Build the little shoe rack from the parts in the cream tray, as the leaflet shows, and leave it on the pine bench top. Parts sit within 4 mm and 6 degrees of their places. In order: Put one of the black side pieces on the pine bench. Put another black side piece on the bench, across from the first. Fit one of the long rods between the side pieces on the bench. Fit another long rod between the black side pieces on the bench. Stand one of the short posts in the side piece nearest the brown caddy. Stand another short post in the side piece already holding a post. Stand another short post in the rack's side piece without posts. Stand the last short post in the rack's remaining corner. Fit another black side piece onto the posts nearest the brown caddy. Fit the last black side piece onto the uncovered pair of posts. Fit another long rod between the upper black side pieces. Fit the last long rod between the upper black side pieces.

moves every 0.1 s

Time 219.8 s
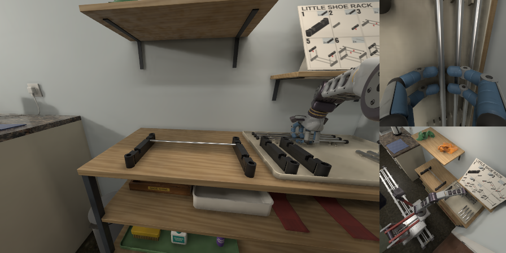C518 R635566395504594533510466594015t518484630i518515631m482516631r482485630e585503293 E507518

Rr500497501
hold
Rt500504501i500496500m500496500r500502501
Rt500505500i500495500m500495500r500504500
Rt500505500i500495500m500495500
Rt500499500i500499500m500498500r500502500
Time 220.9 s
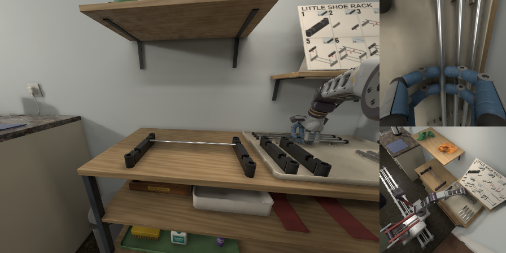C518 R635567394504594534510466594006t518488630i518510630m482511630r482488630e585503293 E507518

R500498499506500500500t500503499i500496498m500496498
R499493498510500499500t500503498i500495497r500505498
R498488496514500499500t500504498i500494497m500495497r500506497
R493477493517500498500i500493496m500494496
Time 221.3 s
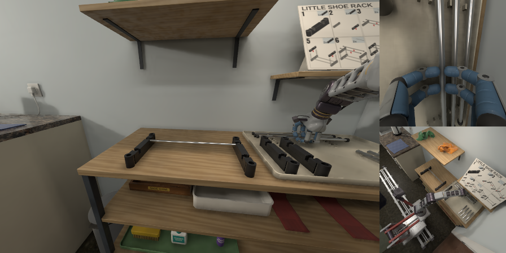C518 R635563394505588547510453588006t518488630i518511630m482511630r482488630e582499287 E507518

R485466489519500498500t500505497m500493496r500507496
R472463485516500498500i500492495m500492496r500508496
R459472482510500499500
R450485482
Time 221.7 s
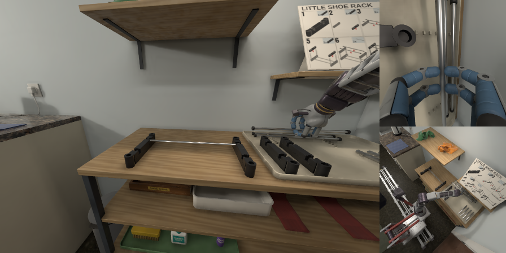C518 R622551388507578563509437577006t518488630i518511630m482511630r482488630e572488271 E507518

R446493481499500500500
R445498481496500500500
R444499481496500501500
R444499482496500501500
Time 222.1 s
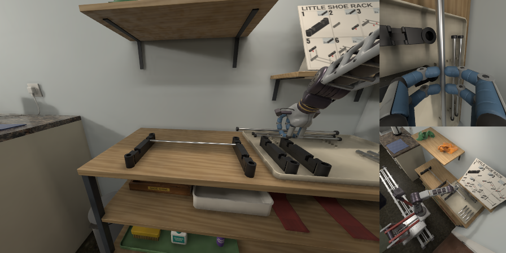C518 R600550380507580560509440579006t518488630i518511630m482511630r482488630e561483259 E507518

R444499481496499501500
R444499481496499500500
R445499481496500501500
R444499482496500501500
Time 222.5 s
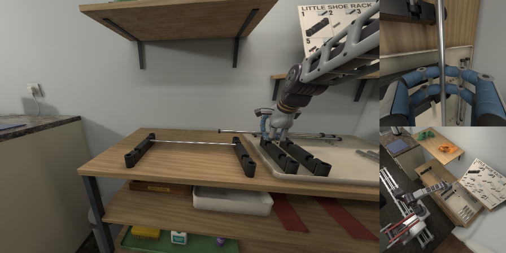C518 R578550372506583556510444582006t518488630i518511630m482511630r482488630e554481249 E507518

R444499482496499501500
R444499481496499501500
R445499481496500501500
R444499481496500501500
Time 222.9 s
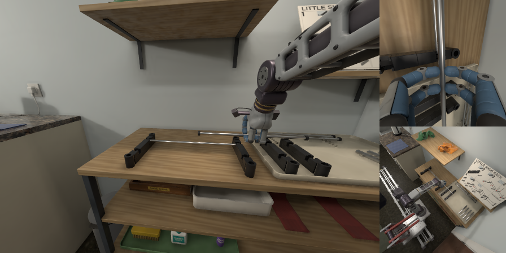C518 R556550364506586551510448585006t518488630i518511630m482511630r482488630e551480240 E507518

R444500481496500501500
R444499481496499501500
R444499481496499501500
R444499482496500501500
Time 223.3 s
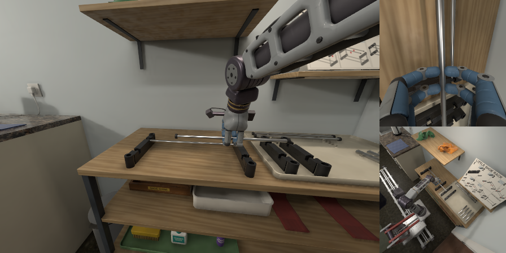C518 R534550355505588547509453588006t518488630i518511630m482511630r482488630e551480236 E507518

R444500482496500501500
R446502484496500501500
R448504488497499501500
R453507494
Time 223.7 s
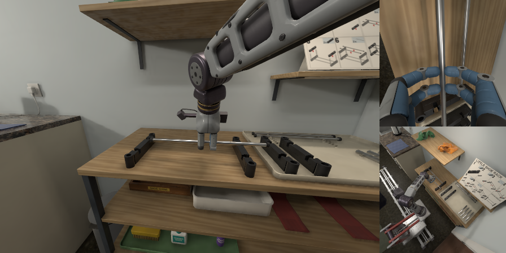C518 R515551350505590543510457590006t518488630i518511630m482511630r482488630e550480239 E507518

R459509498
R466509501499500501500
R472509502
R481506502
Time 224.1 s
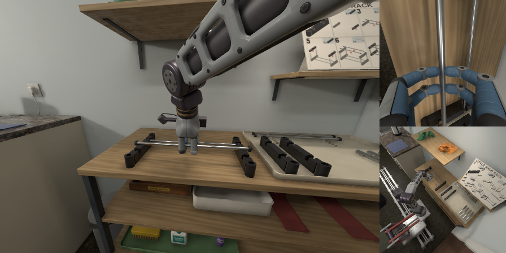C518 R500554349505591542510458590006t518488630i518511630m482511630r482488630e546481245 E507518

R491503501
hold
hold
hold
R501502500
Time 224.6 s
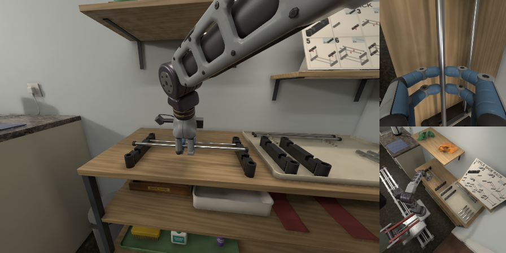C518 R498555350504591542510458590006t518488630i518511630m482511630r482488630e545481246 E507518

R501504500
R501504501
R501504501
R502504500
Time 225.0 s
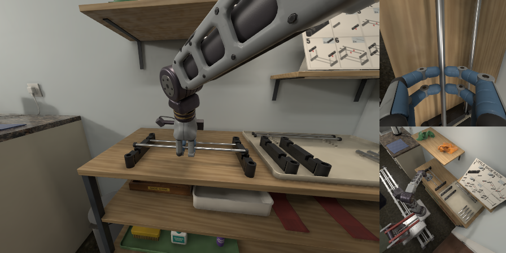C518 R499557350504591542510458590006t518488630i518511630m482511630r482488630e545481246 E507518

R501504500
R501505500m500493496r500509495
R500506500
R500506500
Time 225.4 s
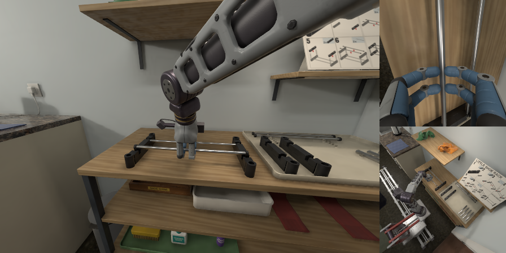C518 R499559350504591542510458590006t518488630i518511630m482511630r482488630e545481246 E507518

R500506500
R500506500
R500506500
R500506500
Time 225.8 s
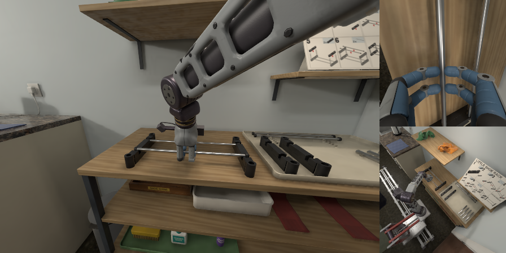C518 R499561350504591542510458590006t518488630i518511630m482511630r482488630e544481247 E507518

R500506499
R500506499
R500506500
R500506500
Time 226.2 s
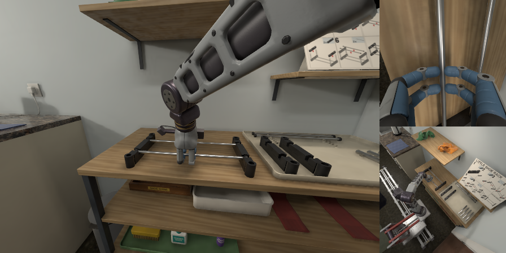C518 R499563350504591542510458590006t518489630i518511630m482511630r482488629e544481247 E507518

R500506500
R500500500
hold
hold
